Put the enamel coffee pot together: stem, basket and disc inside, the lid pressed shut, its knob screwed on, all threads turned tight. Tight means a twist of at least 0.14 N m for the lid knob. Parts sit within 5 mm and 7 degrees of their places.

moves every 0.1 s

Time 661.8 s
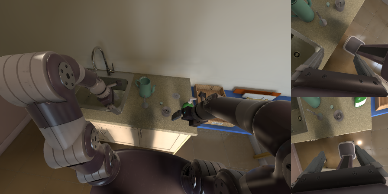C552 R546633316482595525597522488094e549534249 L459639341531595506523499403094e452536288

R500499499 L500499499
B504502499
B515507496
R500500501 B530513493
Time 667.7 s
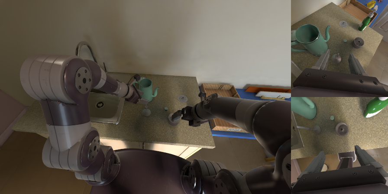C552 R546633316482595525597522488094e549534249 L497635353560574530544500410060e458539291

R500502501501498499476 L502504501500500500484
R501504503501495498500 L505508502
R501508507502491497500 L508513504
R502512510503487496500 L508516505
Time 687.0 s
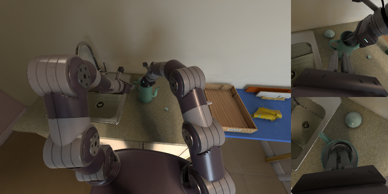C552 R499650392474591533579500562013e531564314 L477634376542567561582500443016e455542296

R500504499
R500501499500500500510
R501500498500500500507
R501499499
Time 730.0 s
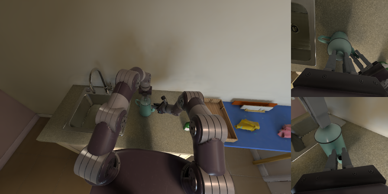C552 R516701385438556554566501575017e551605326 L497685389500600500599500487023e480584337

L500501499500503499500
hold
hold
L500500499501487500510
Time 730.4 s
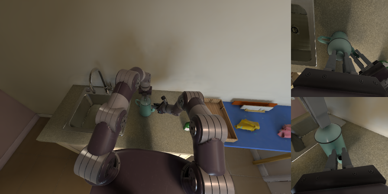C552 R516701384437556554566501575017e551605326 L498685389500600500599500488024e480584337

L500500499500471500500
L500500499500457499500
L499499499500448499500
L499498499500444499500
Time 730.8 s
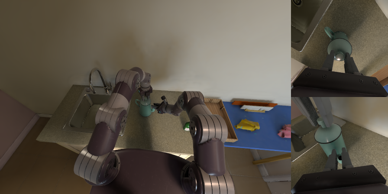C552 R516701384437556554566501575018e551605326 L497686389500600500586500550033e480584337

L499499499500443500500
L500499498500443500500
L500499498499443499500
L500499499499443499500
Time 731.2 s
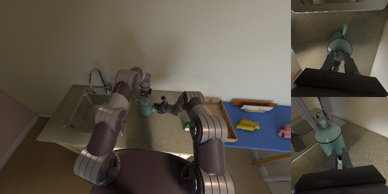C552 R516701384438556554566501575018e551605326 L497686389500600500521500598033e480584337

L499499499500443500500
L500499499500443500500
L500499499500443499500
L500499498499442499500
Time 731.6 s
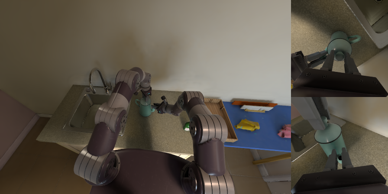C552 R516701384438556554566501575018e551605326 L498686389500600501441500581033e480584337

L499499498499442499500
L499499499499443500500
L499499499500443500500
L500499499500443499500
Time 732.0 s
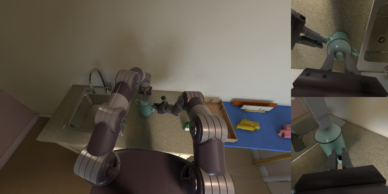C552 R516701384438556554566501575018e551605326 L497686389500600500401500511033e480585337

L500498499500443499500
L500498499499443499500
L500499499500443500500
L499500499500443500500
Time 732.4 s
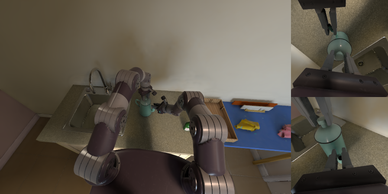C552 R516701384438556554566501575018e551605326 L498685389500600500425500434033e480585337

L500499498500442499500
L500499498500443499500
L499499498499443499500
L499499499499443499500
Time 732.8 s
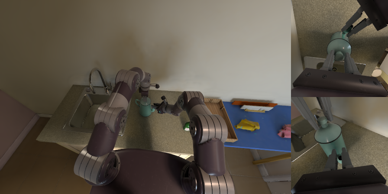C552 R516701384438556554566501575018e551605326 L497685389500600500499500400033e480585337

L499499499500443500500
L500499499500443500500
L500499499500444500500
L500498499500452500500
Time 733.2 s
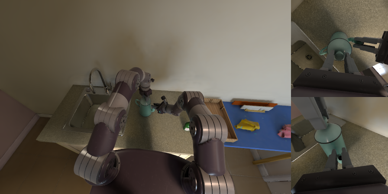C552 R516701384438556554566501575018e551605326 L497685389500600500571500430033e480585337

L500499499500463500500
L500499499500479499500
hold
L499498498500499500500
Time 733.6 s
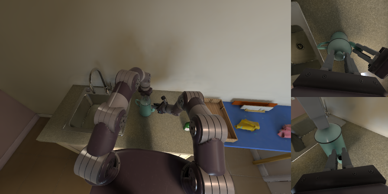C552 R516701384438556554566501575018e551605326 L498685389500600500587500451033e480585337

L499499498500500500486
hold
hold
hold
L500500499500502500500
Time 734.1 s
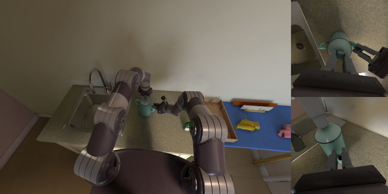C552 R516701384438556554566501575018e551605326 L497685389500600500587500451024e480585337

L500500499500513500500
L500501499501526501500
L500501499501540500500
L500502499501551500500
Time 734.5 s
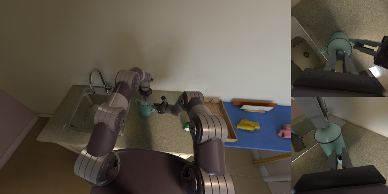C552 R516701384438556555566501575018e551605326 L497685389500600500565500424024e480585337

L500503498501556501500
L500503498501558501500
L500503498501558500500
L500503498501558500500
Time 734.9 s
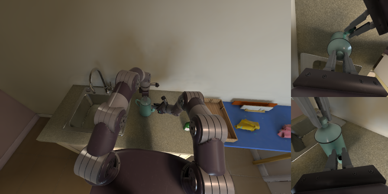C552 R516701384438556555566501575018e551605326 L498685390500600499490499401024e480585337

L500503498501558500500
L500503498502557500500
L500503498502558500500
L500503498501558500500
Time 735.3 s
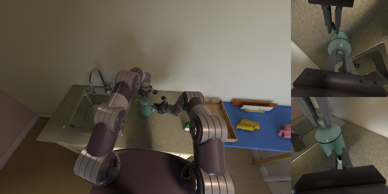C552 R516701384438556555566500575018e551605326 L497685390500600500419500441024e480585337

L500503498500558500500
L500503497500558500500
R500499500 L500503497501557500500
L499503497501558500500
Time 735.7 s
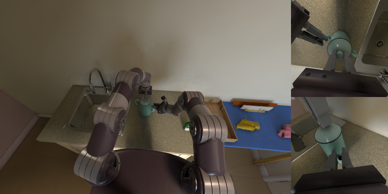C552 R516701384438556554566501575018e551605326 L498685390500600500402500520024e480585337

L499503497500558500500
L499503497500558501500
L499503497500558501500
L498503497500557501500
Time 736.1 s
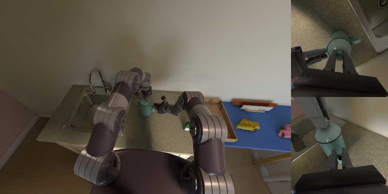C552 R516701385437556554566501575018e551605326 L498685390501600500450500586024e480585337

L498503497501557501500
L498503497501558501500
L498503498501558501500
L498504498501558501500
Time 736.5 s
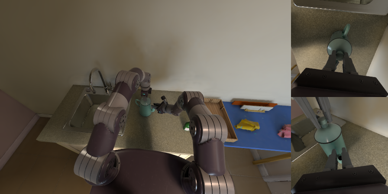C552 R516701385438556554566501575018e551605326 L498685390501600499530500596024e480586337

L498504499502558501500
L499504499502558501500
L499503499501558500500
L499503499501556500500
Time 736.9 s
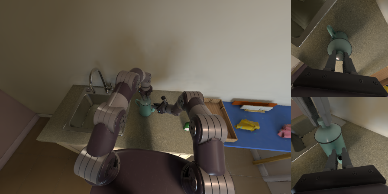C552 R516701385437556554566501575018e551605326 L498686390500600500591501542024e480586337

L499503499501547500500
L499503499501536500500
L499503499501522500500
L499503499500512499500
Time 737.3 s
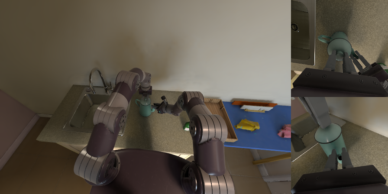C552 R516701385437556554566501575018e551605326 L498686390500600500600500490024e480586337

L499503499500505500500
L499503499500502500500
hold
hold
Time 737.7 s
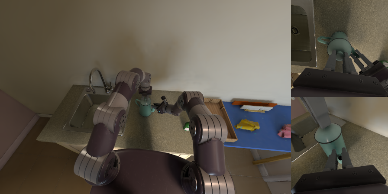C552 R516701385437556554566501575018e551605326 L498686390500600500599500485024e480586337

L499503499500486500510
L499503499500470499500
L499503499500456499500
L500499499500448500500
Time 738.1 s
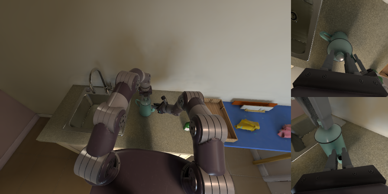C552 R516701384437556554566501575018e551605326 L497687389500600500597500523034e480586336

L500498498500444500500
L500498498500443499500
L500498498500443499500
L499498499499443500500
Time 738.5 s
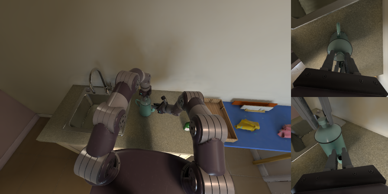C552 R516701384438556555566501575018e551605326 L498686389500600501550499587034e480586336

L499499499499443500500
L500499499500442499500
L500499498500443499500
L500499498499443500500
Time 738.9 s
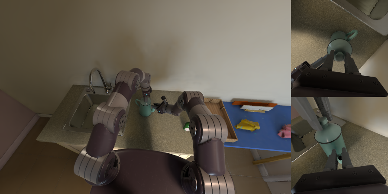C552 R516701384438556554566501575018e551605326 L498686389500600501470500595034e480586336

L499499499499442500500
L500499499500443499500
L500499498500443499500
L500499498499443499500
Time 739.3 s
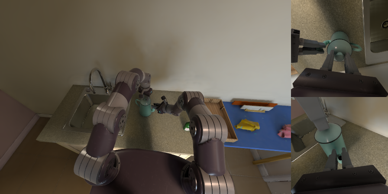C552 R516701384438556554566501575018e551605326 L498686389500600500409500541034e480586336

L499498499499443499500
L499498499500443500500
L499499499500443500500
L500499499500443499500
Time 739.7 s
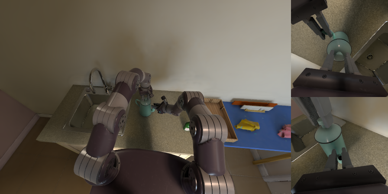C552 R516701384438556555566501575018e551605326 L497686389500600500408500460034e480586336

L500499499499443499500
L500499498499443499500
L500499498500442500500
L499498499500443500500
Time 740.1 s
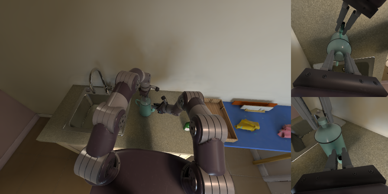C552 R516701384438556555566501575018e551605326 L498686389500600500468500405034e480586336

L499498499500443499500
L500499499500443499500
L500499498499443500500
L500499498499444500500
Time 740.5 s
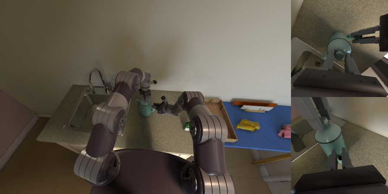C552 R516701384438556555566501575018e551605326 L498686389500600500548500412034e480586336

L500499499500452500500
L500499499500462500500
L499498499500478500500
hold
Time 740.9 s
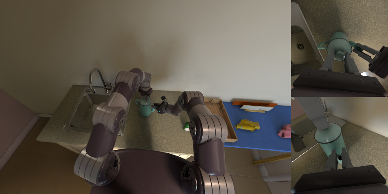C552 R516701384438556555566501575018e551605326 L498686389500600500587500451034e480586336

hold
L500499498500501500485
hold
L500500498
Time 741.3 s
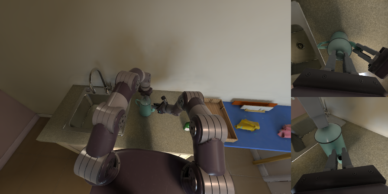C552 R516701384438556555566501575018e551605326 L497685389500600500587500451024e480586336

hold
L500500499500502500500
L500500499501512500500
L500501499501525500500
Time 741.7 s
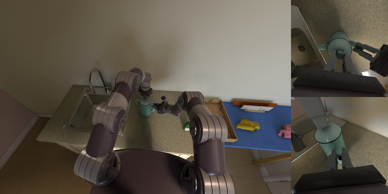C552 R516701384438556555566501575018e551605326 L498685389500600500581500441024e480586336

L500502499500540500500
L500503498500552500500
L500503498501557500500
L500503498501557500500
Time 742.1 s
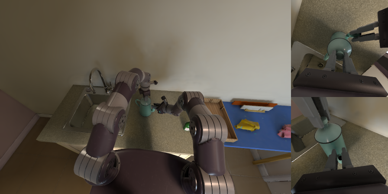C552 R516701385438556555566501575018e551605326 L498686390500600500521500402024e480586336

L500503498501557501500
L500503498501558501500
L500504498501558500500
L500504497501558500500
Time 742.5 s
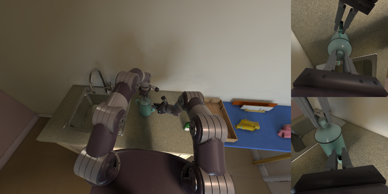C552 R516701385438556555566501575018e551605326 L497686390500600500442500419024e480586336

L500504497501558500500
L500504497500558501500
L500504497500558501500
L500504496500558501500
